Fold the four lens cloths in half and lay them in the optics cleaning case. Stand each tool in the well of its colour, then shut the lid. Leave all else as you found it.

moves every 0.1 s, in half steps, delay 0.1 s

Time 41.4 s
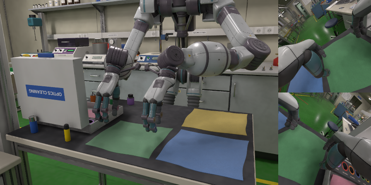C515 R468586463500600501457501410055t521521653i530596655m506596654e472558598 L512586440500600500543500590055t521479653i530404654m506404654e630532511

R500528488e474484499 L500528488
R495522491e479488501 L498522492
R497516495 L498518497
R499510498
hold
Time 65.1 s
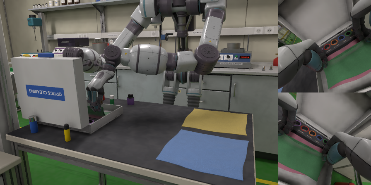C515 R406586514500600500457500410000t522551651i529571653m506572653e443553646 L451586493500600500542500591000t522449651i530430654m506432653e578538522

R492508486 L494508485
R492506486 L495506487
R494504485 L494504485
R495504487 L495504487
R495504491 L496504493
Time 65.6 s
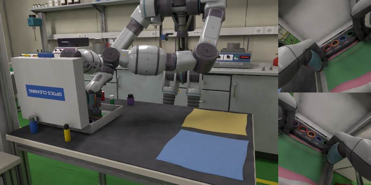C515 R404588510500600500457500410000t522551651i529571653m506572653e443553642 L449588488500600500542500591000t522449651i530430654m506432653e576536522

R497502495 L497502495
hold
hold
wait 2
Rt502515495i500488496m500496499 Lt502482493i499514494
Rt501513496i500489497m500497499 Lt501491497i500509497m500502499
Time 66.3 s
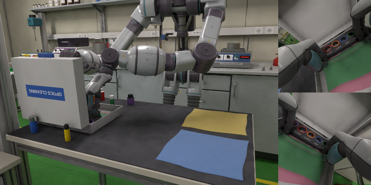C515 R404589508500600500457500410000t522551651i530571654m506572653e443553640 L449589487500600500542500591000t522449651i530430654m506432653e576536522

Rt501511496i500490497 Lt499504501i500499500m500496501
Rt500504498i500495498m500499499 Lt499509502i500496501m500494502
Rt499495501i500501500m500502501 Lt499510502m500495501
Rt499492502i500504501m500503501
Rt499490502i500506501m500504501 Li500498500m500498500
Rt500492501i500506501m500504501 Lt500503500i500497500m500497500
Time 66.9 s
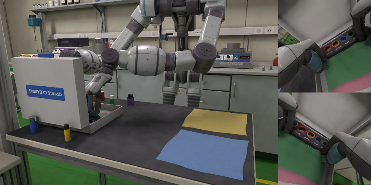C515 R404589508500600500457500410008t521545653i530572654m506574654e443552640 L449589487500600500542500591013t521459653i530426655m506425654e576536522

Ri500504500m500503500
hold
hold
hold
Rt500497500i500503500m500503500 Lt500502500i500497500m500498500
R500498500 Lt500503500m500497500
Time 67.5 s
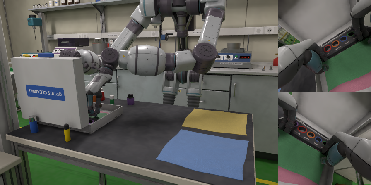C515 R404589508500600500457500410019t522539653i530578655m506578654e443552640 L449589487500600500543500591018t521461653i530423655m506423654e576536522

hold
hold
Rt500497500i500502500m500503500 L500498500t500502500i500498500m500498500
R501498502t500497500i500503500 L501496502t500503500i500497500m500497500
R501494502 L501494502t500502500m500498500
R501490502t500496500i500504500m500504500 L501492502t500505500i500496500m500496500
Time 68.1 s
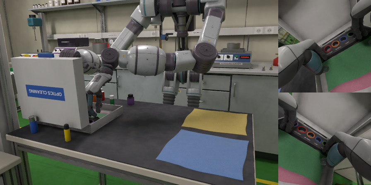C515 R404589509500600500457500410028t521534653i530582655m506582654e443552641 L449588487500600500543500590026t521465653i530419655m506418654e576536522

R501488502t500497500i500502500m500502500 L503488501t501502500i500498500m500498500
R503484501t500495500i500505500m500505500 L503482501t501505500i500496500m500496500
R504478500t500498500i500502500m500502500 L504476500t500501500i500499500m500499500
R507470500t500495500i500504500m500504500 L507470500t500504500i500496500m500496500
R510468501t500498500i500502500m500502500 L509468499t500501500i500498500m500498500
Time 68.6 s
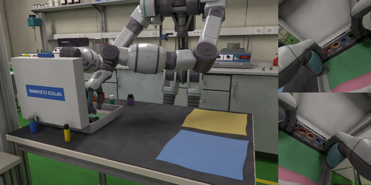C515 R404585509500600500457500410038t521529653i530587655m506587654e442552641 L449584488500600500543500590036t521470653i530414655m506414654e576535521

R512470500t500495500i500505500m500505500 L512470500t500505500i500495500m500495500e508488486
R509474499t500498500i500502500m500502500 L509474499t500502500i500499500m500499500
R505480501t500495500i500504500m500504500 L507482500t500505500i500496500m500496500
R503488501t501495500i500504500m500504500 L503490501t500506500i500494500m500494500
L502496499
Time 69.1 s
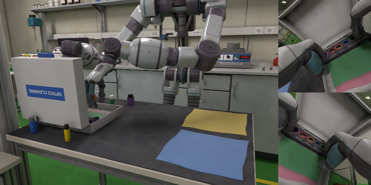C515 R407577509500600500457500410047t521524653i530592655m506592654e441551640 L452577488500600500543500591044t521474653i530410655m506410655e579533518

hold
Rt500499500 L500500500
hold
R503500498t500501500 L502498499i500501500m500501500
R510500497t500501500 L507498496
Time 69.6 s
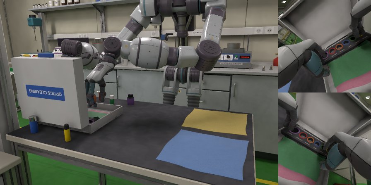C515 R407577509500600500457500410055t522520653i530595655m506595654e441550640 L452576488500600500543500591055t521479653i530404655m505404655e579533518

R518498492i500499500m500499500 L517500490t500499500
R530498484 L530500484
R542498477t500501500 L542498477t500498500i500501500m500501500
R553496471t500505500i500497500m500499500 L553498471t500499500e550498482
R560494467t500501500i500499500 L561498466i500502500e558496480
